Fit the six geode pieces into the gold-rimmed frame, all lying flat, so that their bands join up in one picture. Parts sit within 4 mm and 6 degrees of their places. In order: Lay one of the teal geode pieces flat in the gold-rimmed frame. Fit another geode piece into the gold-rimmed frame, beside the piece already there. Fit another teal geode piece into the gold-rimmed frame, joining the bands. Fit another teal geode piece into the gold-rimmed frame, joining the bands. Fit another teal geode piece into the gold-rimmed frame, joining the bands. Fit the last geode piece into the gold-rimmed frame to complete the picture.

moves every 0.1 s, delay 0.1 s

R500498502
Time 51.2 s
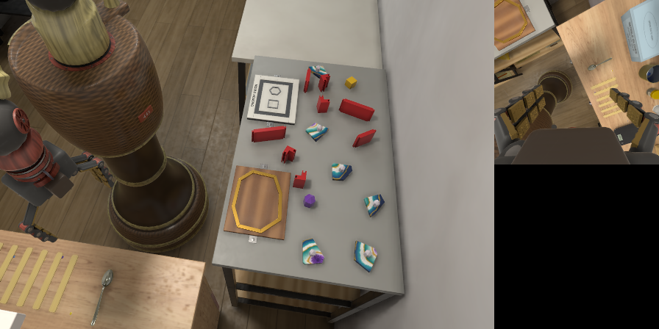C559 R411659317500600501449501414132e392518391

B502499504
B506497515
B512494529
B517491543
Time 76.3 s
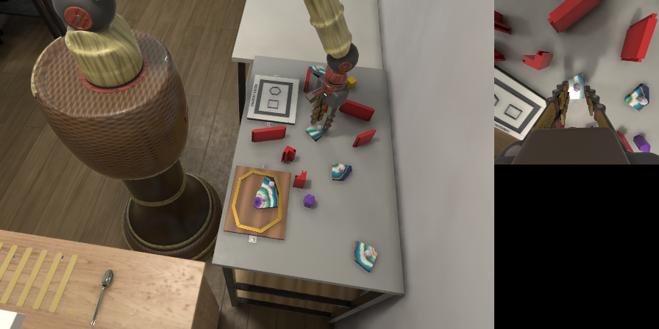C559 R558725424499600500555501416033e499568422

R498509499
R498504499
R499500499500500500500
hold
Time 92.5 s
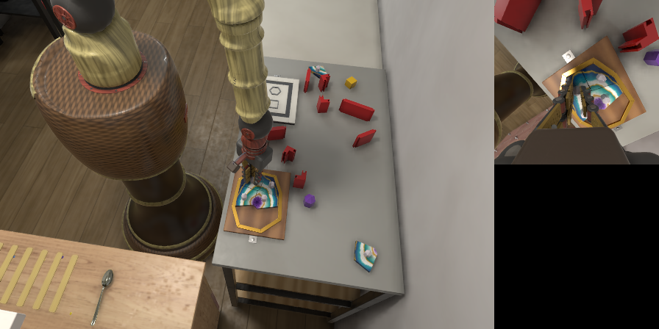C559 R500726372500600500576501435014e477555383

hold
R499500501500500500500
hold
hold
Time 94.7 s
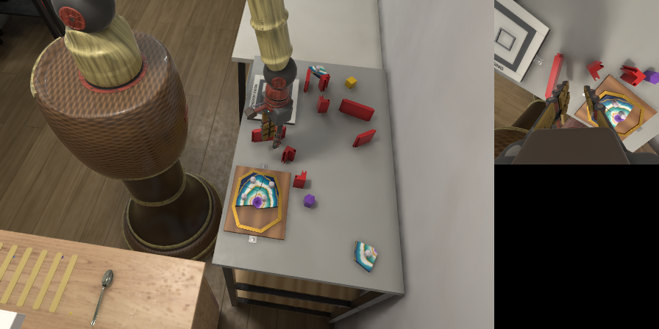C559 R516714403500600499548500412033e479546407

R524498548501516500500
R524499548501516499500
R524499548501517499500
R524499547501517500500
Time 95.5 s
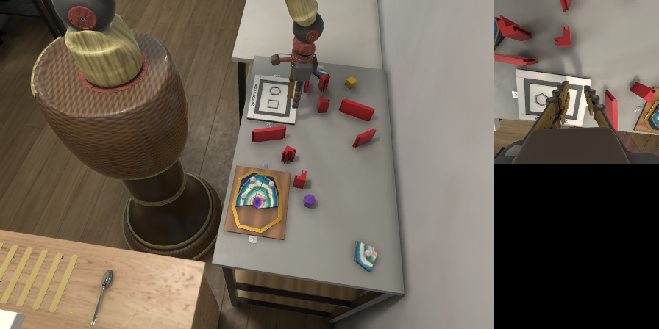C559 R537714444500600499501499400033e486552434

R524498547502516500500
R523499546502516499500
R523498546501516499500
R523498546501516499500
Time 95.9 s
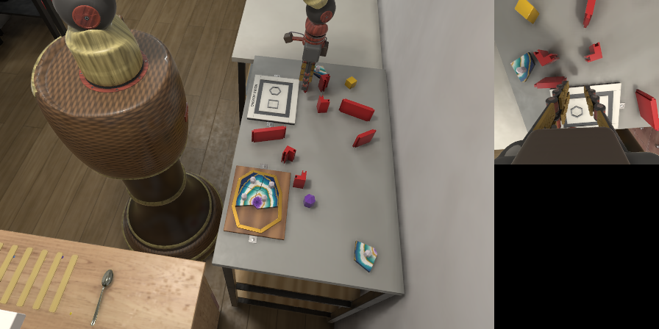C559 R549714468499600499474499403033e490559448

R524498546501516499500
R523498545501516500500
R522498543501515500500
R518498537501513499500
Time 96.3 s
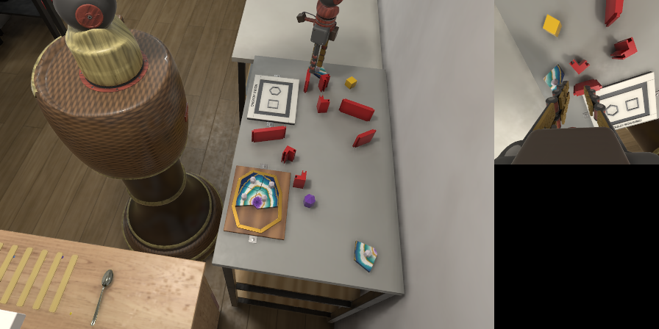C559 R558714485499600499455499411033e492566456

R514499530501511499500
R509502520501507499500
R505506510501504499500
R502506503
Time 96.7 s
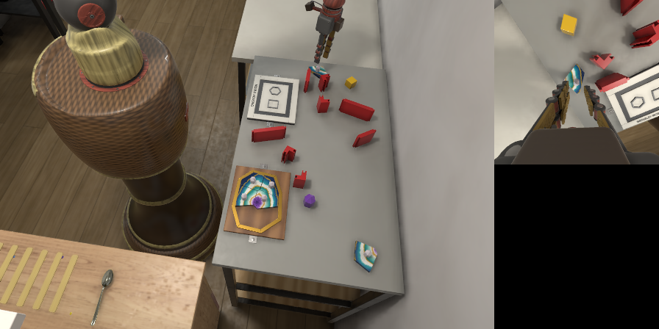C559 R564716497499600500443499418033e494573463

R500503501
R499500499500500500500
hold
R499498499
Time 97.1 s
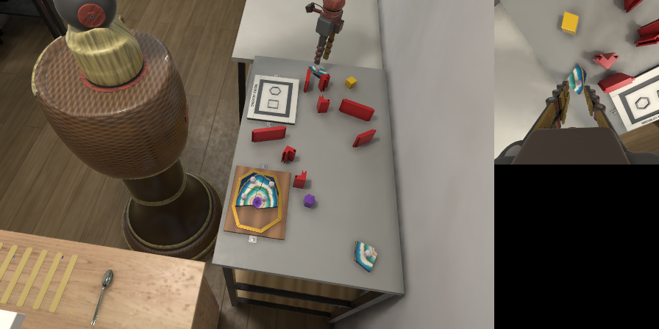C559 R564717498499600500442499419033e495576464

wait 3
R499497498
R498497497
hold
hold
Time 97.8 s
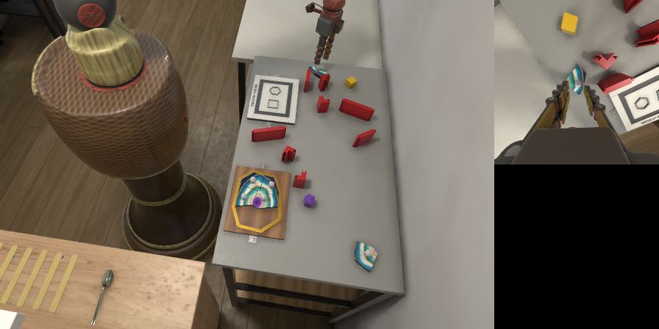C559 R564717497499600500442499419033e495575463

hold
R499502498500501500500
R499507496500502500500
R499513495500503500500
R499516496500503499500
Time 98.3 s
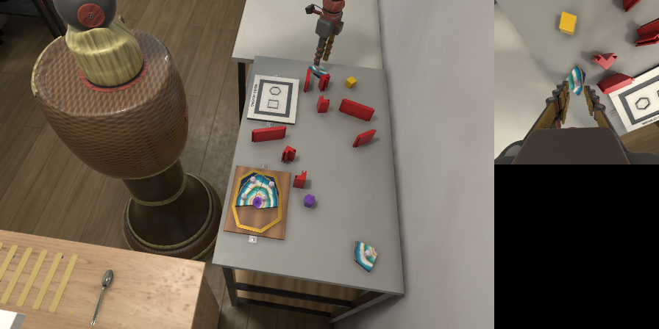C559 R564719497499600500441499419033e495577463

R498516497
R499513498501501500467
R499508498
R499505498500500500500
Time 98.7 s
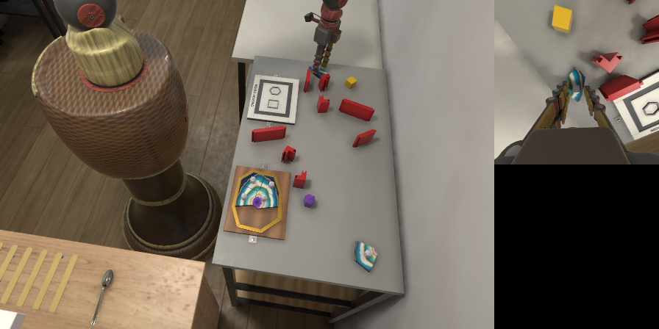C559 R564727496499600500438500421033e497583464

hold
hold
hold
hold
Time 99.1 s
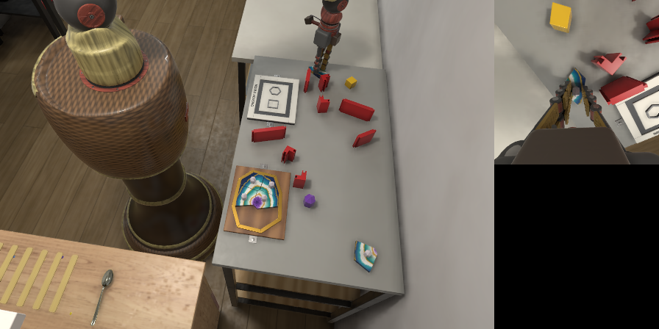C559 R564728496499600500438499421018e497583464

hold
hold
R499494499
R498488499
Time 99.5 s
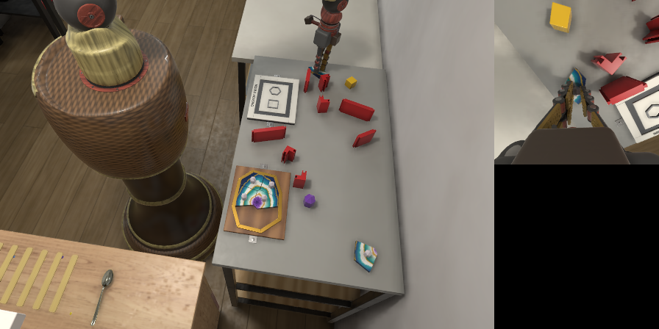C559 R564728496499600500438499421015e497583464

R498476499
R498467497
R496464491500498500500
R493468484500496500500
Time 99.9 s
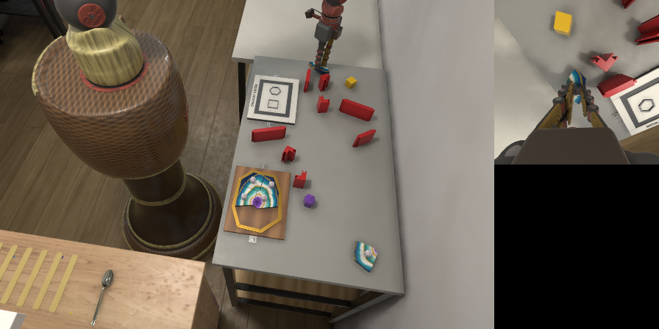C559 R564718495500600500439500421015e494573462

R490479473500493500500
R487490463500490501500
R483497453500488501500
R481497449499486500500
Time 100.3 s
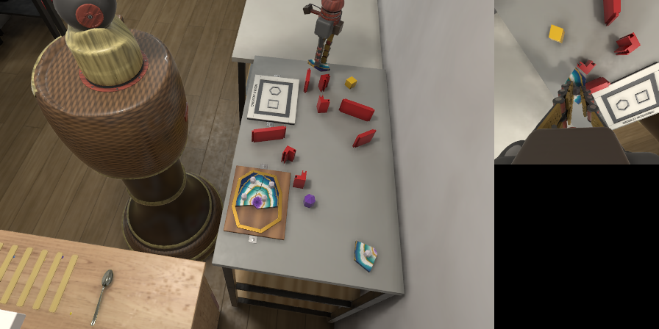C559 R560711485500600500447500415015e492565456

R480498446499486500500
R480498446499486500500
R480498446499486501500
R481498446499486501500
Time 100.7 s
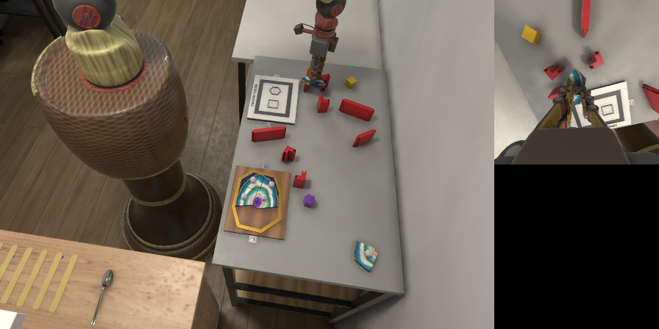C559 R551711460500600500468500405015e490556441

R480499446500486500500
R480498446500485500500
R480498446499485500500
R481498446499486500500
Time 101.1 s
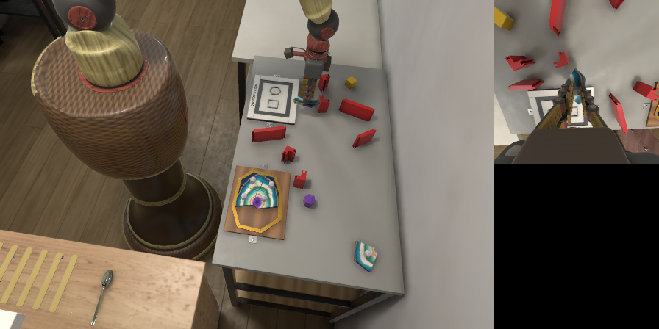C559 R544711440500600501486501401015e488552431

R480499446499486500500
R480498446499486500500
R480498446499486501500
R480498446499485501500
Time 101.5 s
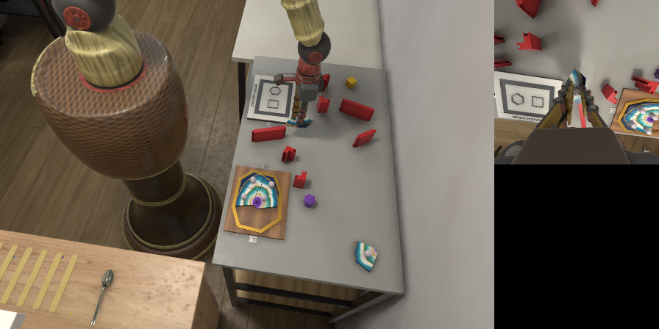C559 R536711417500600501507501400015e485549417

R480499445499485500500
R481498445499486500500
R480498446499486500500
R481498446499486500500
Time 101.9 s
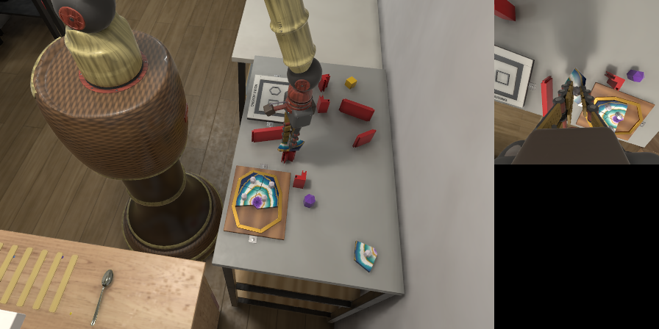C559 R528711394500600501529501404015e481547403

R481499446499486500500
R480499446499486501500
R480499447498486501500
R481498447498486500500
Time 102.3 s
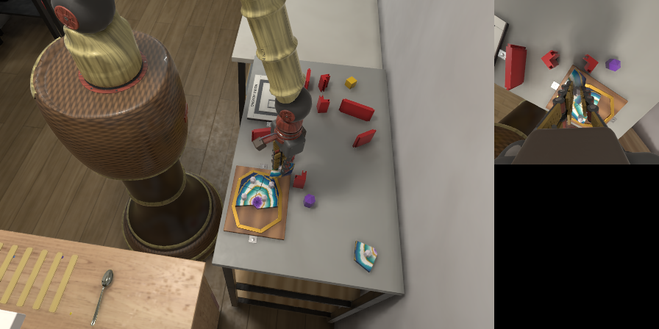C559 R519711368500600501550501414015e475547385

R482498450499486500500
R483499454499487500500
R487502463499490500500
R491506474499493500500
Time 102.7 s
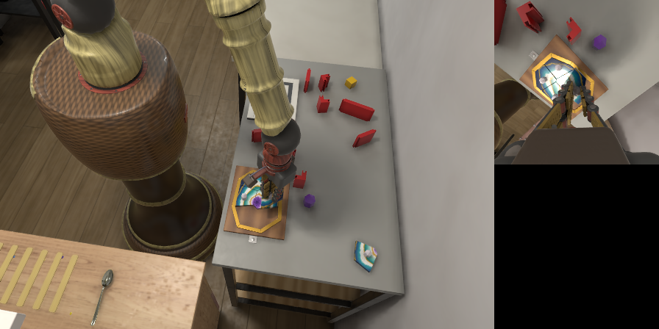C559 R512711349500600501565501424015e471548375

R495512486499496501500
R497517494
R499518499
R499516501
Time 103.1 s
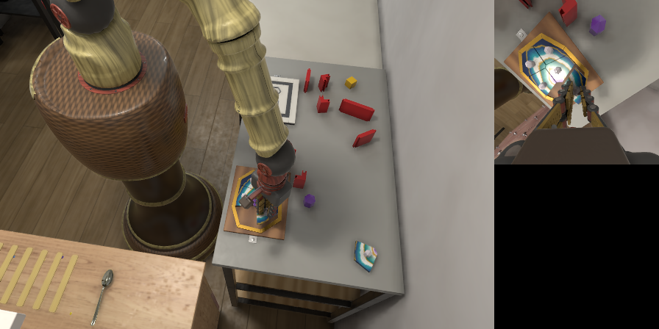C559 R509717341499600500570501429015e472555369

R499510501
R499504501
R499500501
hold
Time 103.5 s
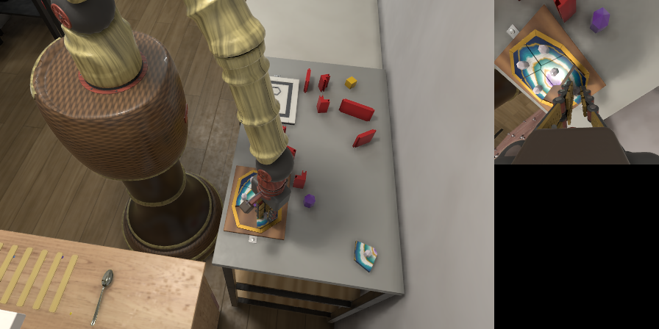C559 R510722341499600500570501428015e473558368

hold
hold
hold
R499498503
hold
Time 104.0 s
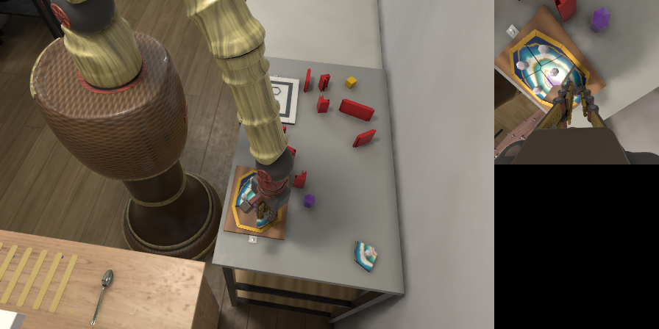C559 R510722341499600500570501428015e474558368

hold
hold
R499500501
R499502502
R499503502
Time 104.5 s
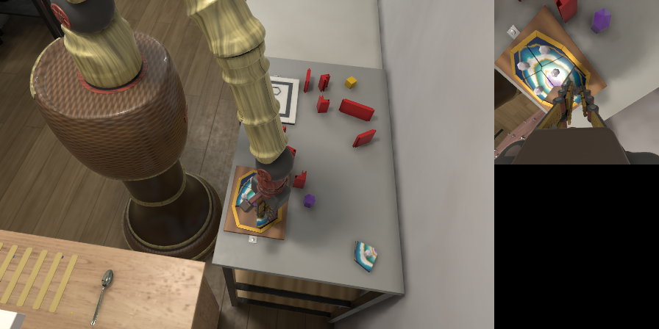C559 R510722342499600500570501428015e474558368

R499502501
R499502502
R499501503
R499502502
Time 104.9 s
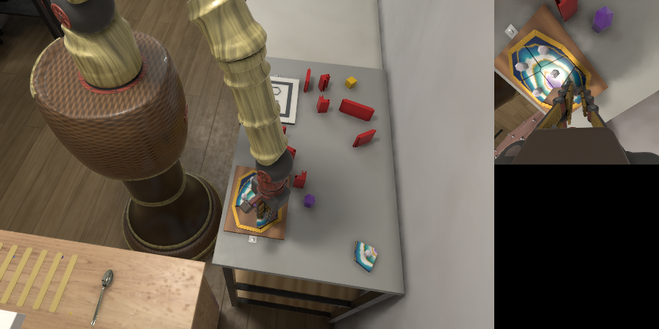C559 R510724342499600500570501428015e475559368

R499502501
R500503500
R500502500500499499518
hold
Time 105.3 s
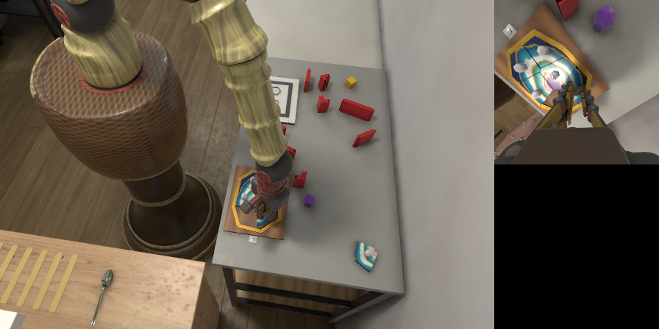C559 R510726342499600500570501428015e475561368

hold
hold
hold
hold
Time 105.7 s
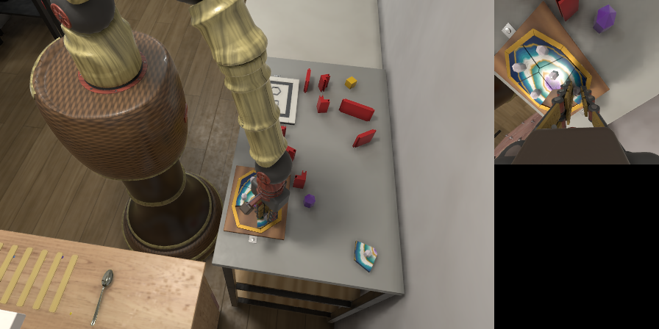C559 R510726342500600500571500429024e475561367

hold
hold
hold
hold
R500495501
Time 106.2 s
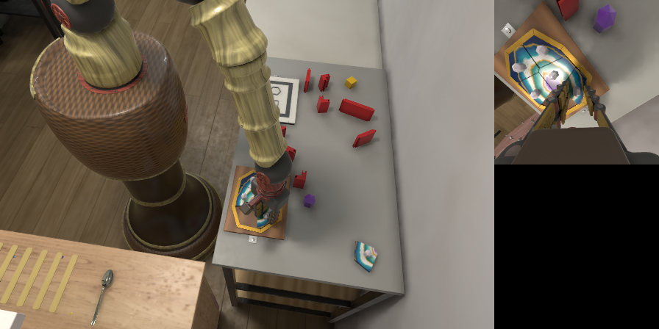C559 R510726342500600500570500429033e475561367

R500489501
R502479500500501500500
R504471499500502500500
R513472495500505500500
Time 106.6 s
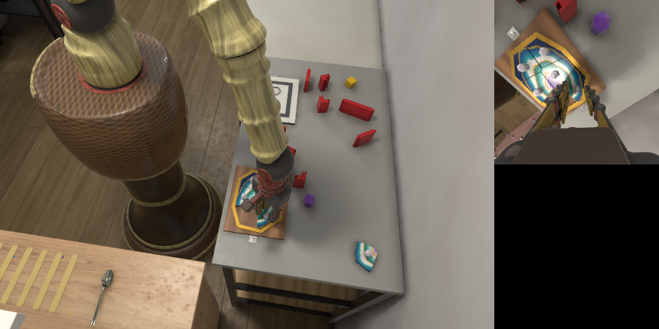C559 R511721342500600500570500428033e474558369

R522480492500508500500
R534490487500512500500
R542496484500516501500
R548498482500517500500
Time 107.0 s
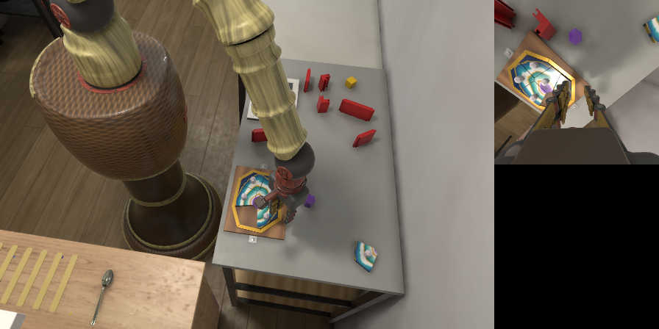C559 R525714336499600500556501417033e477557369

R550498481499518499500
R549498481499518499500
R548497482500518499500
R549498482500518499500
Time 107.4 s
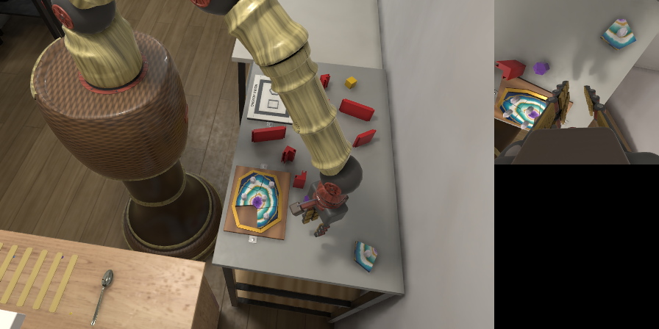C559 R547714328499600501532501405033e486568367

R550498481499518499500
R549499481499518499500
R547498482499517499500
R540498485499515499500
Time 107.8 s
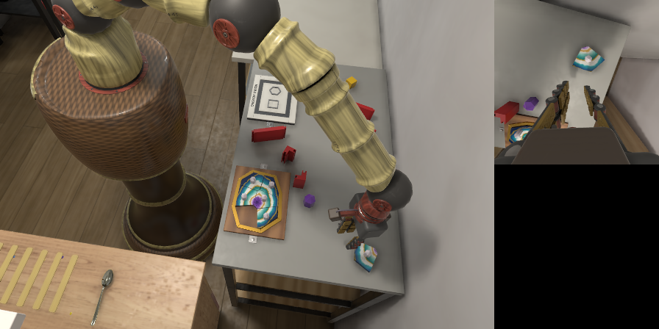C559 R566714321499600501509501400033e493580365

R532498488499513499500
R521502492499509499500
R512505496499505498500
R505506499
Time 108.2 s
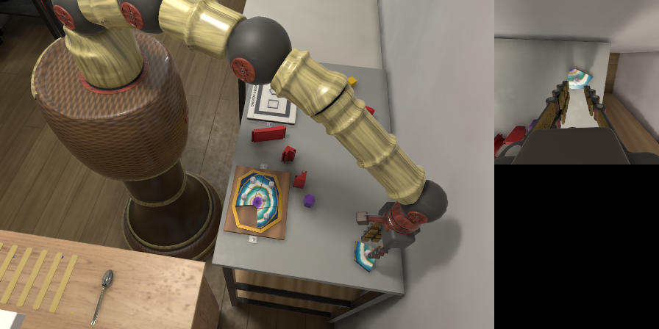C559 R579715316499600500492500400033e498596364

R501503500500500499500
hold
hold
hold
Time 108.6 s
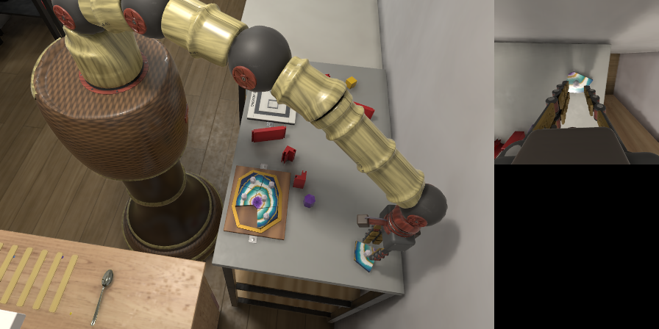C559 R580717315499600500492500400033e499600363

hold
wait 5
R498501502
R498506502
R498512502
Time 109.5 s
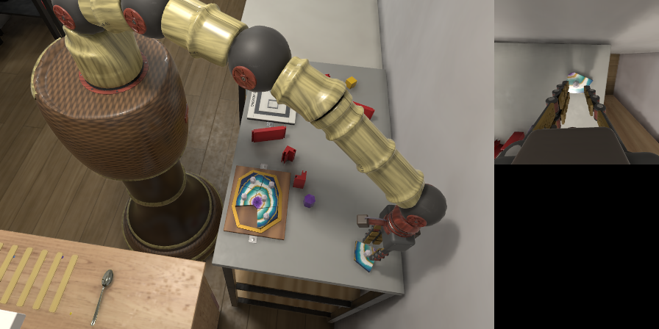C559 R580719315500600500492500400033e499601363

R498515502
R498516502
R499513501500500500467
R498508501
